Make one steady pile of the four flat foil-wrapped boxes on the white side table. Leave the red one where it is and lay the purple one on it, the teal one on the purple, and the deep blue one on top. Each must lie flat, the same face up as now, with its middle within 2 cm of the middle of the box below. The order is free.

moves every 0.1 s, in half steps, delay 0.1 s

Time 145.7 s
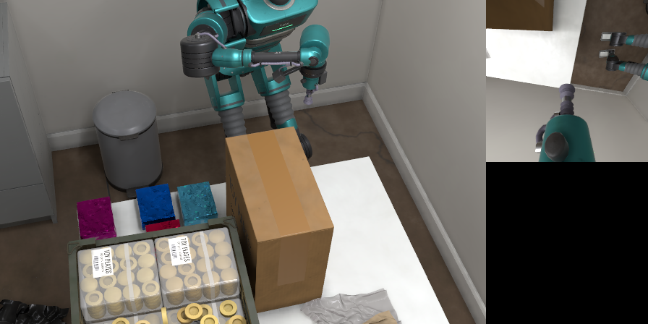C549 R551818579498600491442506581040e482783583

hold
R494502498
R482504494
R462508489498500502500
R442514483496500504500
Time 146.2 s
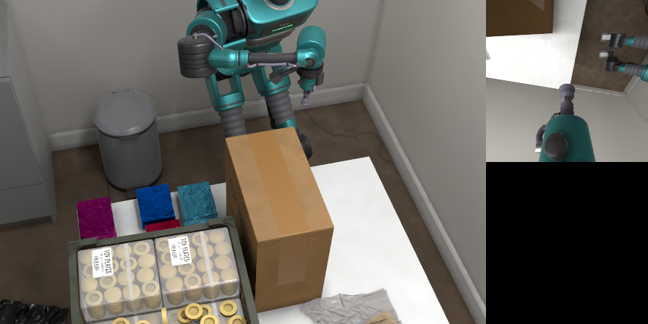C549 R548818578498600491442506581040e480784583

R423518478494500504500
R413522474494500504500
R409526472494500506500
R407528472494500506500
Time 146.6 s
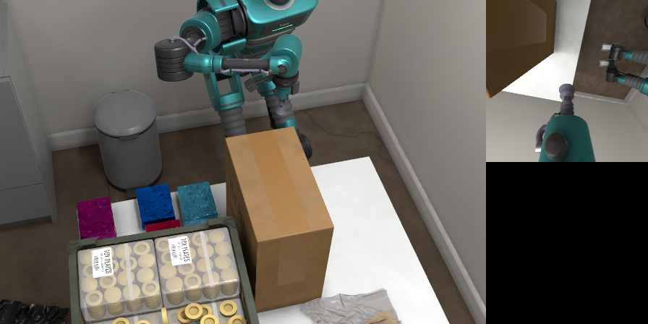C549 R530823573495599487442508581040e466788584

R407528472492500506500e423524530
R407530472492500506500
R409530472494500506500
R409530472494502506500
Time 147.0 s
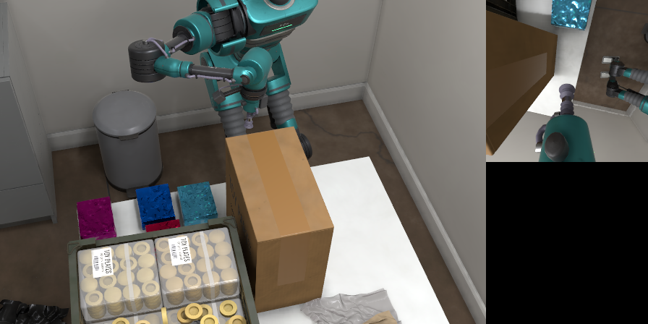C549 R510829566491598482441510580040e448794591

R409530474494502506500
R411532474494500506500
R411534472494500506500
R411534474492500506500
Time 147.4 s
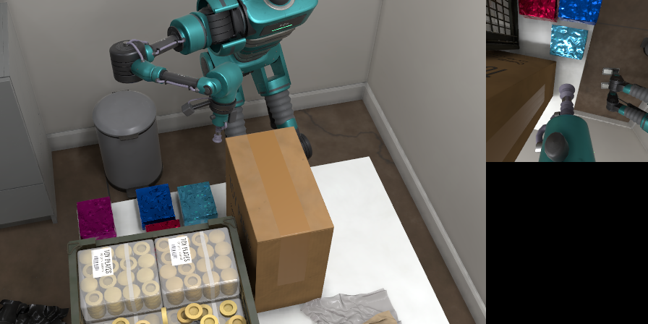C549 R489836560487597478441511580040e435803600

R409534474492500506500
R411534474494500506500
R411536474494500506500
R411536472492500504500
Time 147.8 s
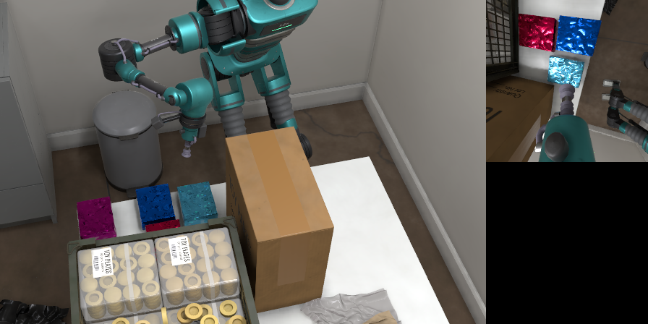C549 R469844554483595473441512580040e425811610

R411538474492500504500e477526545
R413538474492500506500e485528538
R413540474494500506500e487524532
R413540474494500506500e489518528
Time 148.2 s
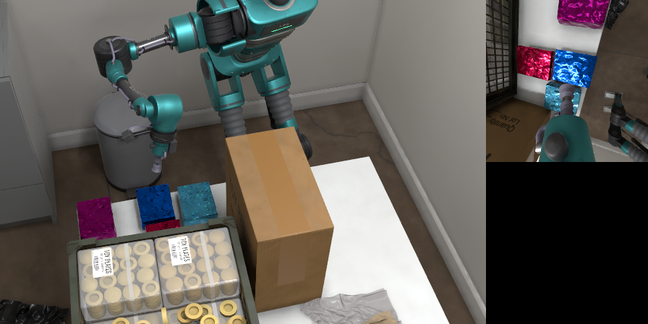C549 R450853548480593468440514579040e420817620

R413542474492500506500
R413544474492502504500
R415544474492502504500
R415546476492500506500
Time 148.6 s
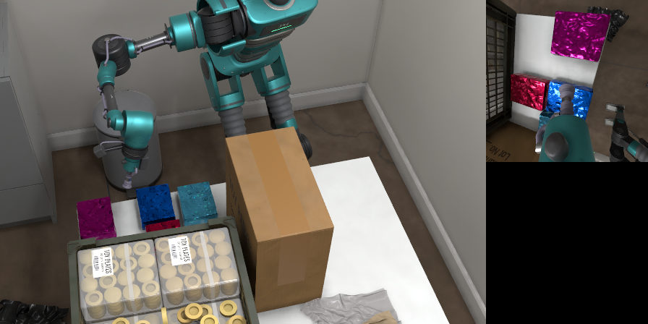C549 R430863543476590464440516579040e418819625

R421544478494500506500
R432542480494500504500e504506494
R448534483494500504500
R466526489
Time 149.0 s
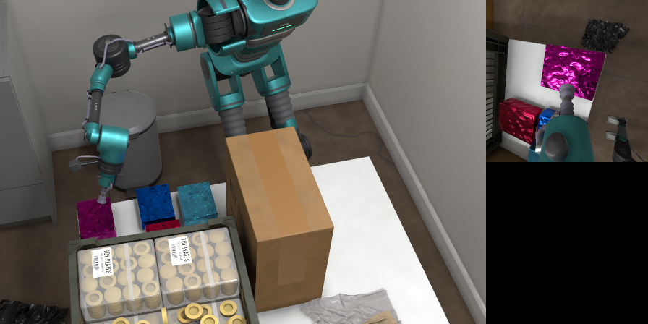C549 R413872538473588460440517578040e418820625

R482514494
R494504496
hold
R502500500
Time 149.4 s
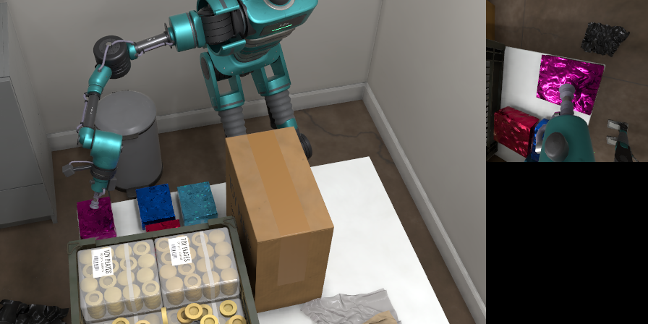C549 R410875537472587459439517578040e419820623

hold
hold
R500508498512500490460
R498514496526500479500
R498516494529500475500
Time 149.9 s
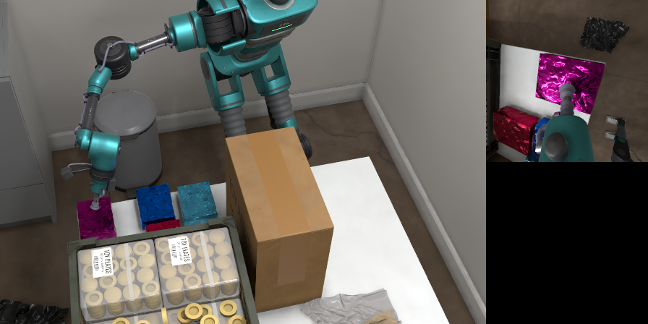C549 R410876536477591465440515579040e419819622

R498516494527498477500
R498518494520498484500
R500518494512500488500
R500512496
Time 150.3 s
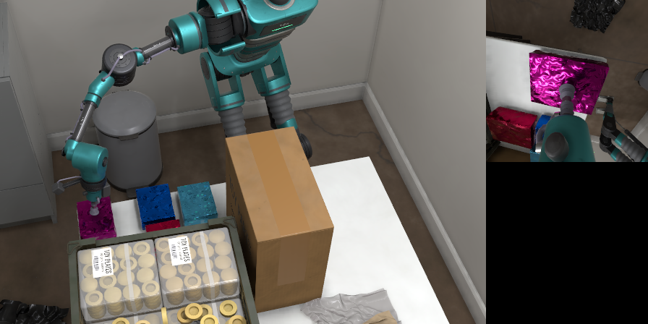C549 R409880535491598482441509581000e425815610

hold
hold
hold
R504490500
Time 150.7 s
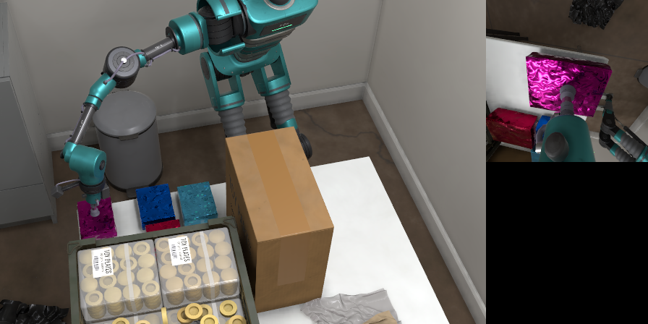C549 R409881535493598484442509581000e427815608

R510476498
R526462489
R548452481
R567452472
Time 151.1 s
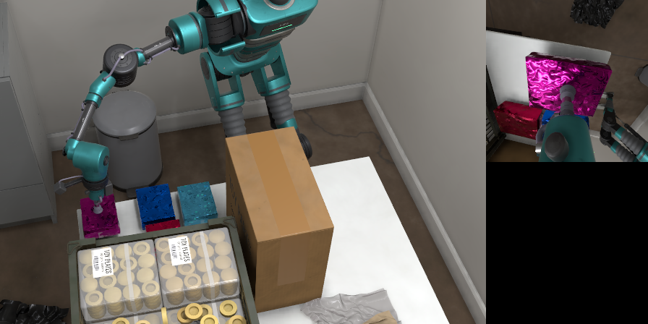C549 R414875533493598483442510581000e426814609

R581458466
R589470462
R591480462
R593488462
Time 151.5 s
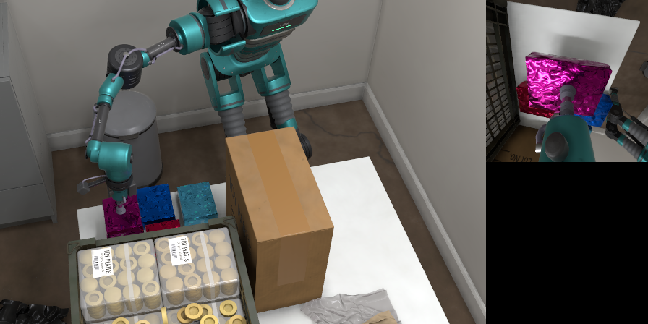C549 R432867526493598483442509581000e430811603

R593494462
R585502466
R573506470e543504465
R553506477e533508473
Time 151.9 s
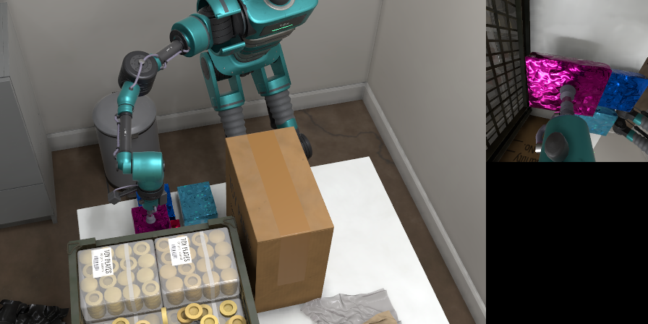C549 R451866518493598484442509581000e440808594

R534506485
R516502494
hold
hold
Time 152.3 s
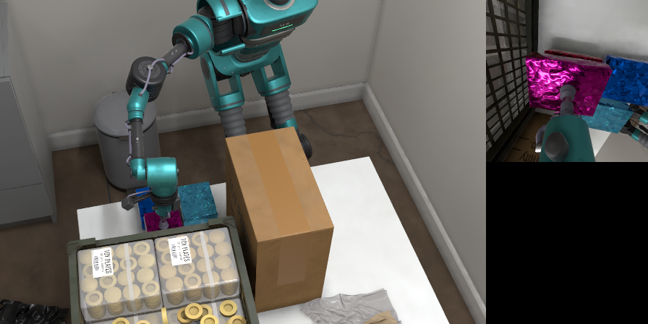C549 R458867515493598483442509581000e446809590

R498500500
R498502500
R496512504500502500500
R494520508
R496518506
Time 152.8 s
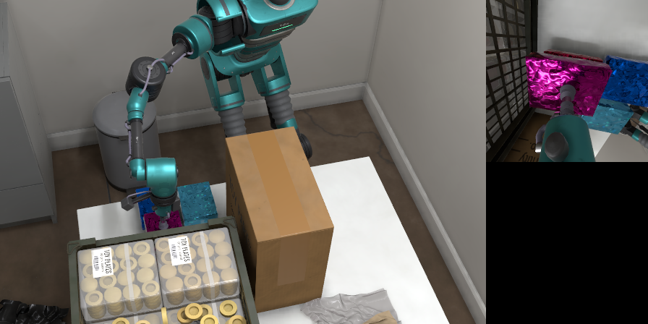C549 R458868515493598484442509581000e445810590

R500512502500500500530
hold
R500504500
hold
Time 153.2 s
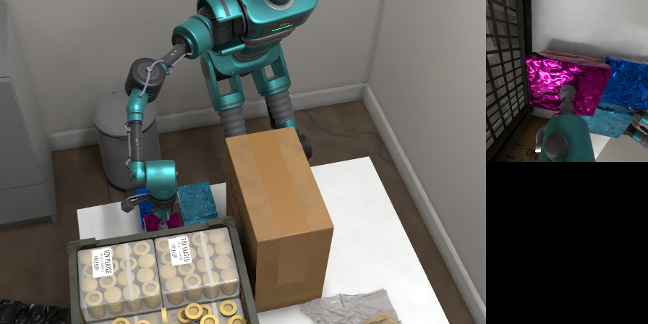C549 R457871516493598484443509581040e445811590

hold
hold
R500490502498500500500
R504478510494500500500
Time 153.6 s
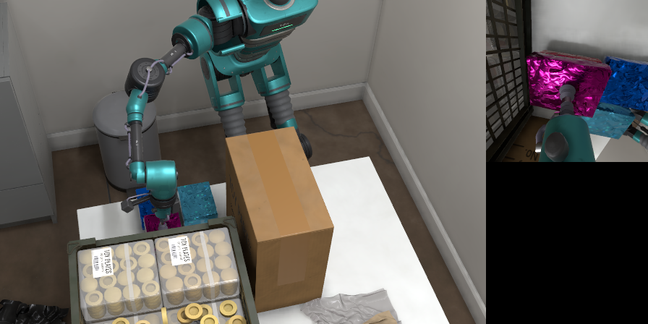C549 R457871516493598483443509581040e445811590

R517470530490500500500
R529470549486500500500
R540480565484498498500
R546496577484498498500
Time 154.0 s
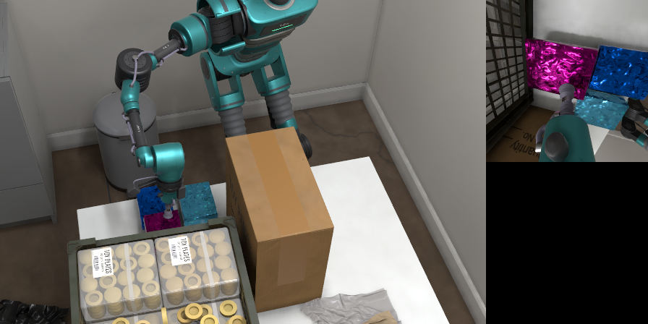C549 R462865524493596474442517580040e437808597

R548510581482498498500
R546520579482498498500
R542530573484498498500
R535534561486498498500
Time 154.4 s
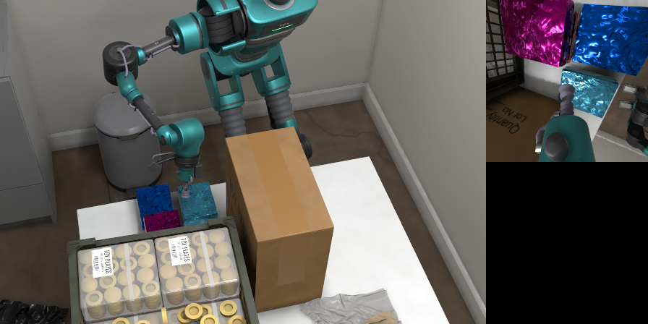C549 R472868542494592461441529576040e427812608

R525528541490500498500
R515520526494500500500
R506512512
hold
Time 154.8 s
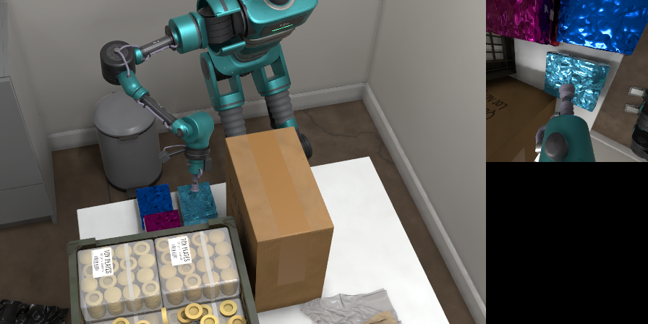C549 R477873550494589454441534573040e425814611

hold
hold
R500510498516500498460
R500520496532500497500
R500522494538500497500
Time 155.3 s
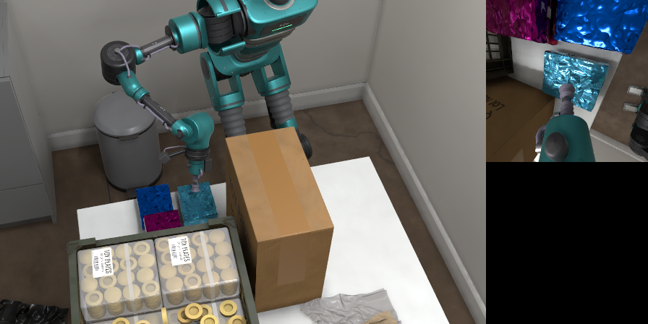C549 R477874550495591459441531575040e425814610

R498522494536500497500
R498524496522500497500
R500522496
R500514498502500500500
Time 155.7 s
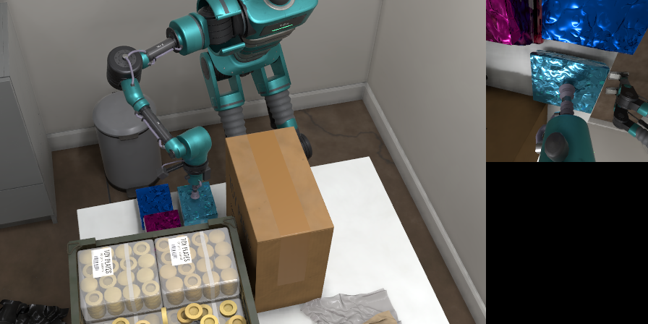C549 R476880549497598481442513580000e430812604

R500504500
hold
hold
R500490500
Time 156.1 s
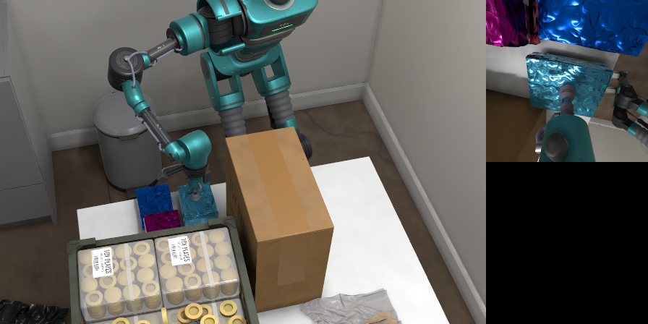C549 R476881549497598483442512580000e431813603

R500476502
R502452504
R502432504
R502420504
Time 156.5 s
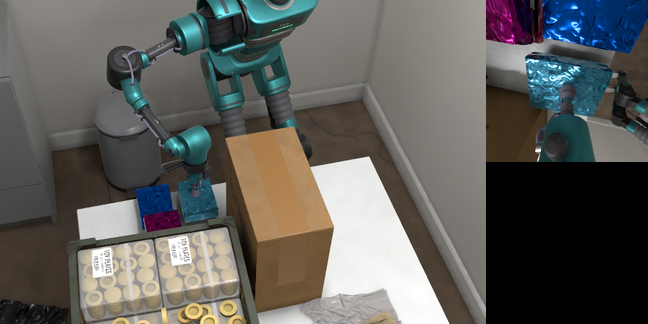C549 R477875549497598482442513580000e430812604

R500414498
R487424476
R473444451
R462474431
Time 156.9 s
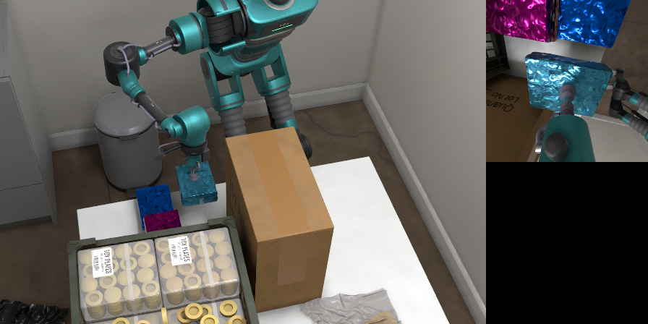C549 R475858547497598482442513580000e428810606

R456496421e525486473
R454508419e531486469
R456512421e535488467
R458514425
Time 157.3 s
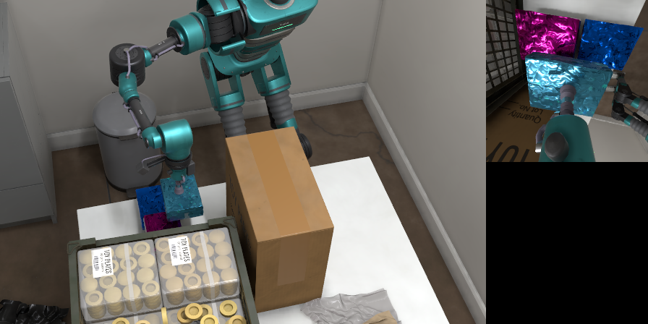C549 R466855531497599483442512580000e434807600

R462510433
R473508453
R483506470
R492504484
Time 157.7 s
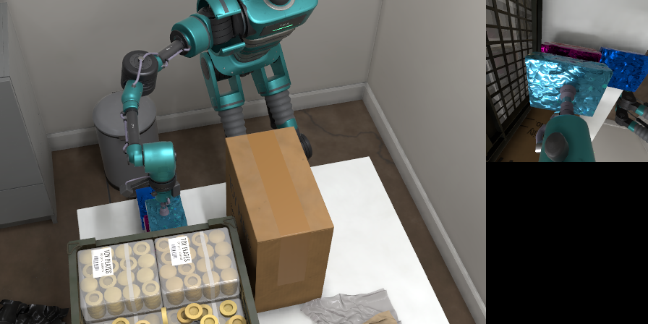C549 R459857517497599483442512580000e442807592

hold
hold
hold
R498512506500502500500
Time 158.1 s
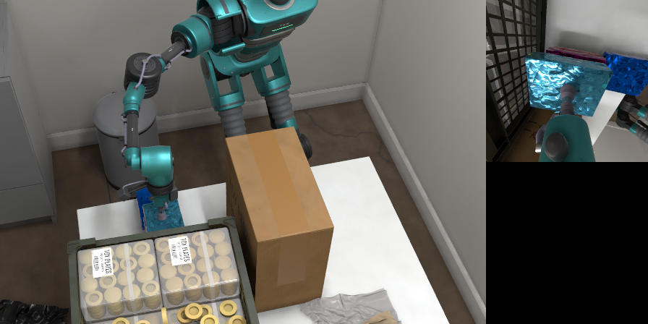C549 R458858515497598482442513580000e444807591

R498522508
R498520506
R500514502500500500530
hold
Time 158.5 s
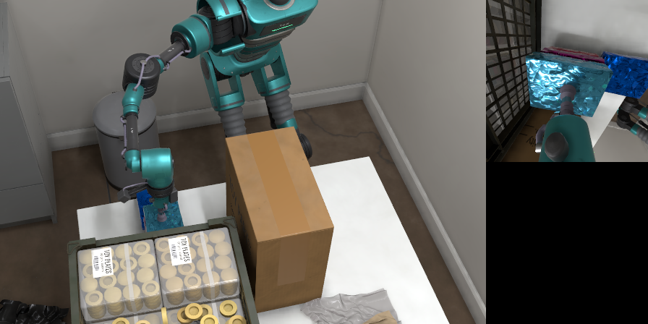C549 R457861516497598483443512581000e443808592

hold
hold
hold
hold
R500490502496500502500
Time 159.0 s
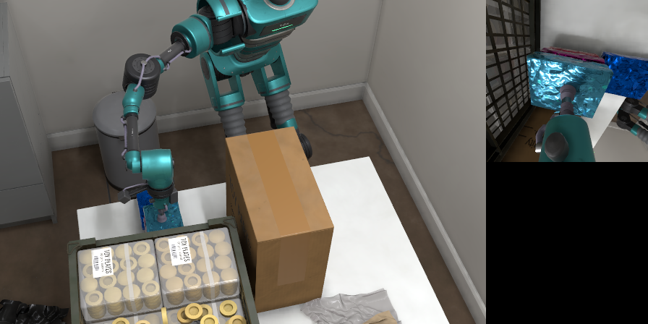C549 R457862516497598483443512581040e443809592

R498478508494500502500
R491468530492500504500
R483466552488500506500
R478484573484500508500
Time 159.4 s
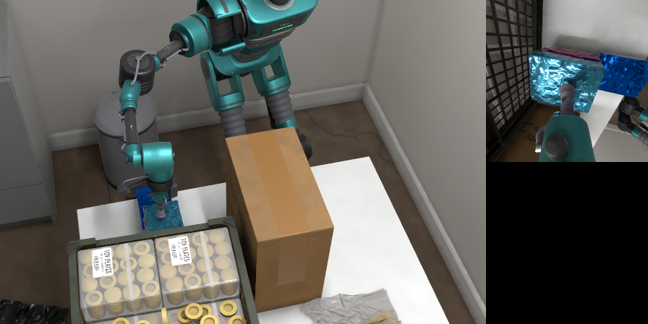C549 R457857519495598479442514580040e438807596

R476510585484500508500
R478536585484500508500
R480554574484500508500
R483562558486500508500
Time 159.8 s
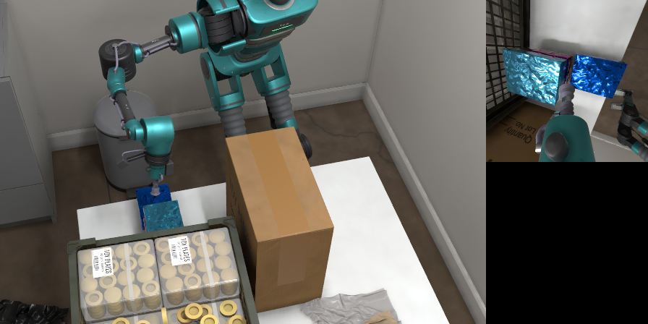C549 R452859537488593466441521578040e423814613

R487562544488500506500e481528548
R493550530492500504500
R496534516494500502500
R498518506
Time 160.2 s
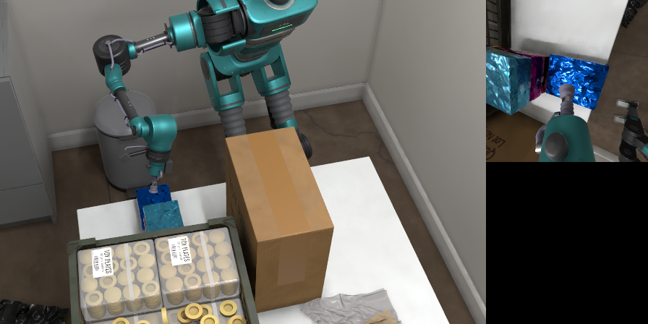C549 R449871547484589457440526576040e418820624

hold
R500500500
hold
R500500500502500500460
R498508498514500494500
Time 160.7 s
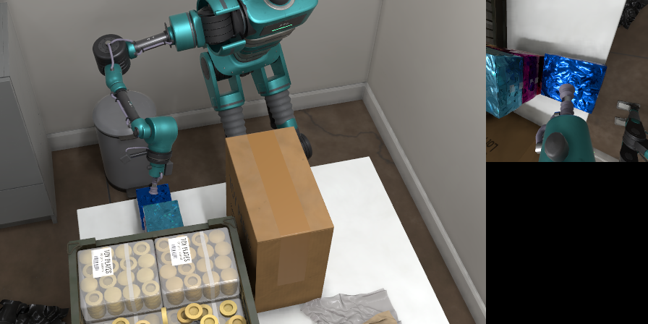C549 R448874548483589457440526576040e418820625

R498518496528500487500
R498524494534500485500
R498524494534498487500
R498522496522498491500
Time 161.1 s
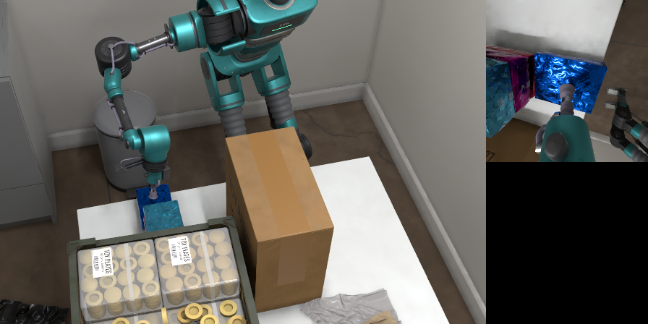C549 R448878547492597476442515580000e420818620

R498522498508500496500
hold
R500504500
R500502500
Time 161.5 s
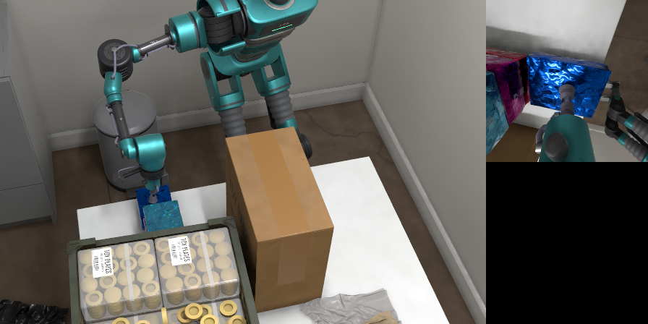C549 R448881546495598482442511581000e422816616

hold
R500498500
R500490500500500500500
R500474502
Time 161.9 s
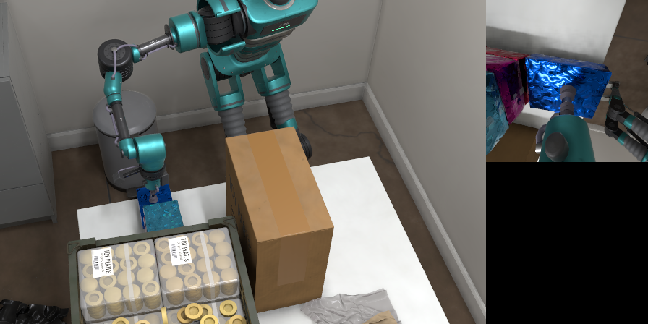C549 R448881546495598483442511581000e422816615

R498448504
R498426502
R500412502
R502404502
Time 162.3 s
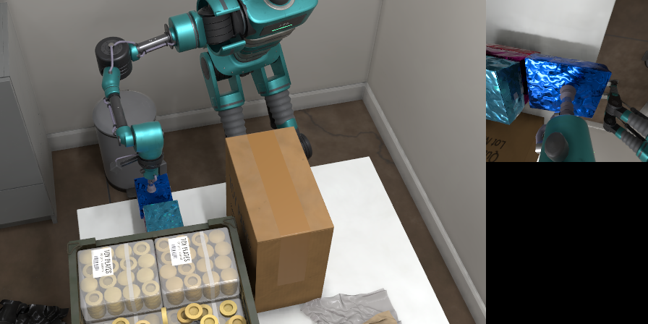C549 R447868547495598482442511581000e421816618

R500400498
R504404486
R513426458
R524450429
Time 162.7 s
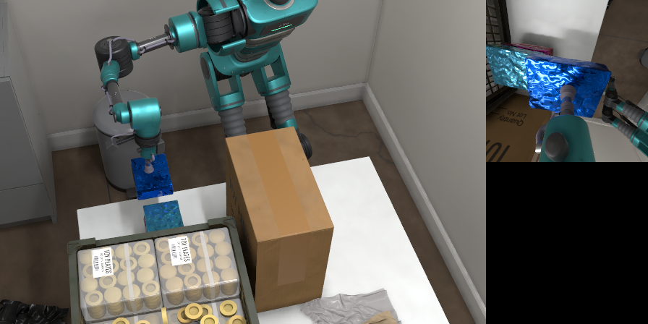C549 R448847545495598483442511581000e421814617

R530482413
R530508409
R528522413
R524526425e563484443
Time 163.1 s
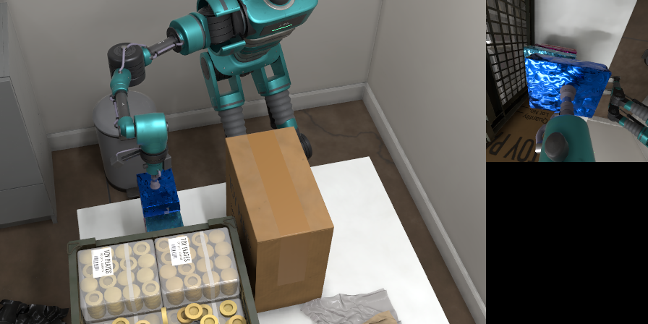C549 R454844526495599483442511581000e432807601

R517520446
R509510466
R504508484
hold
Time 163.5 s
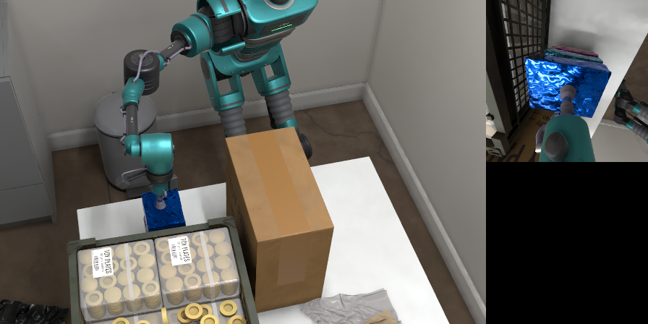C549 R458848516495598483442511581000e443805592

R500500500
hold
R500502500
R498510504500502500500
R498520506500504500500
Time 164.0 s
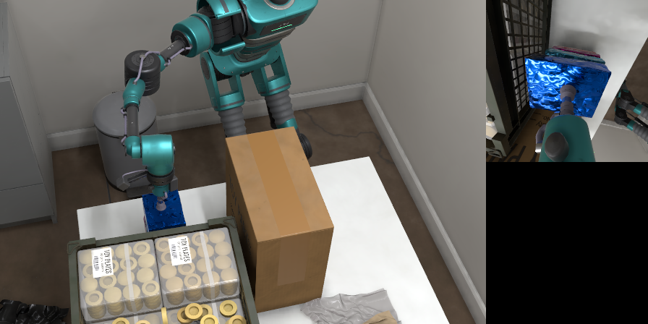C549 R458848515495598483442511581000e444805591

R498518504500504500500
R500512502500502500530
R500508500
hold
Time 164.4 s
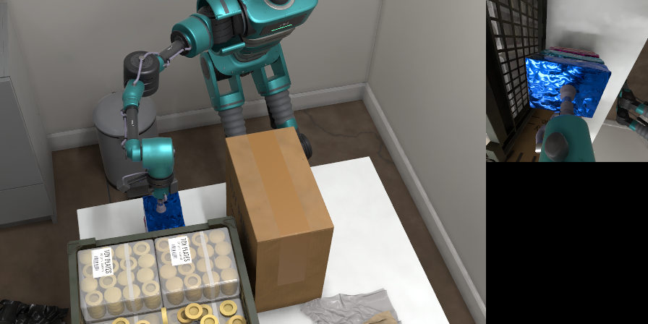C549 R458852516495598483444511582000e443806592

hold
hold
hold
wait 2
R500488502496500502500
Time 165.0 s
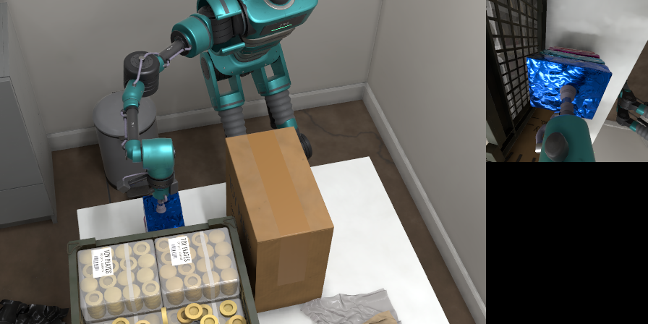C549 R458852516494598483444511582040e443807592

R502470506490500502500
R505450522482498502500
R509436540474498505500
R511436558470500505500
